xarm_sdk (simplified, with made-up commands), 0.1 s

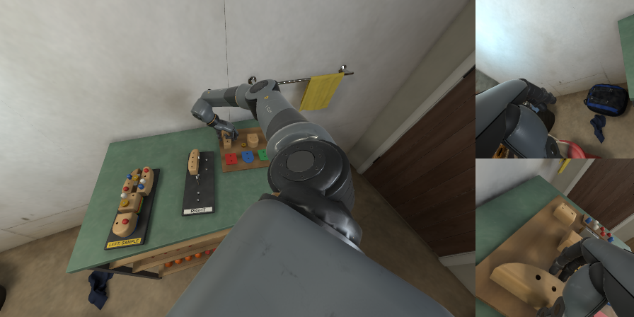R 533 -527 43, 0 0 -100, -68 -73 0, 49, tips 17 14 123, 27 79 125, 6 79 124, -13 40 67. L 414 443 356, 0 0 -100, -100 0 0, 96, tips 17 13 122, 29 -106 123, 6 -107 125, -18 -107 121. Base. Head -52 50. Camera 97 -61 630, 39 -51 -77, -79 -61 0
right.set_servo_cartesian([532.6, -527.2, 43.3, 179.9, -0.3, -43.0])
right.set_gripper_position(434)
right.move_thumb(17.0, 13.9, 123.4)
right.move_index(26.5, 79.3, 124.6)
right.move_middle(5.6, 79.5, 124.5)
right.move_ring(-13.1, 40.0, 66.7)
left.set_servo_cartesian([414.3, 443.2, 356.3, -180.0, 0.0, -90.0])
left.set_gripper_position(850)
left.move_thumb(16.9, 12.7, 121.9)
left.move_index(29.1, -106.0, 123.5)
left.move_middle(5.6, -107.0, 124.6)
left.move_ring(-18.0, -107.0, 121.0)
base.move(0.0, 0.0, 0.0)
head.move(-52.2, 50.0)

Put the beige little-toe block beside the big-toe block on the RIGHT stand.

right.set_servo_cartesian([532.6, -527.1, 43.2, 179.9, -0.3, -42.9])
right.set_gripper_position(349)
right.move_thumb(17.0, 19.0, 123.4)
right.move_index(26.5, 74.4, 124.6)
right.move_middle(5.6, 74.3, 124.5)
right.move_ring(-13.1, 40.0, 66.8)
left.set_servo_cartesian([414.3, 443.3, 356.2, -180.0, 0.0, -90.0])
